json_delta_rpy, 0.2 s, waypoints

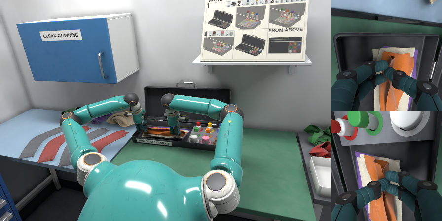R 591 53 65, 42 0 -91, -91 1 -42, 0, tips 0 -4 142, 12 6 144, -12 5 144. L 589 242 61, 41 -1 -91, 91 -1 41, 0, tips 0 4 142, 12 -6 144, -12 -6 145. Base. Camera -465 -302 698, 85 33 -42, 33 -94 -8

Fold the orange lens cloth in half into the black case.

{"right": {"position": {"x": -13.1, "y": -0.2, "z": 0.9}, "rotation": {"roll": 0.0, "pitch": 0.7, "yaw": 0.0}, "grip": 0.01, "thumb": {"thumb_x": 0.0, "thumb_y": 12.4, "thumb_z": -7.1}, "index": {"index_x": 0.0, "index_y": -10.9, "index_z": -5.1}, "middle": {"middle_x": 0.0, "middle_y": -10.0, "middle_z": -5.1}}, "left": {"position": {"x": -7.3, "y": 0.9, "z": -0.9}, "rotation": {"roll": 0.0, "pitch": -0.1, "yaw": 0.0}, "grip": 0.01, "thumb": {"thumb_x": 0.0, "thumb_y": -13.2, "thumb_z": -7.0}, "index": {"index_x": 0.0, "index_y": 10.6, "index_z": -5.0}, "middle": {"middle_x": 0.0, "middle_y": 12.9, "middle_z": -6.2}}}
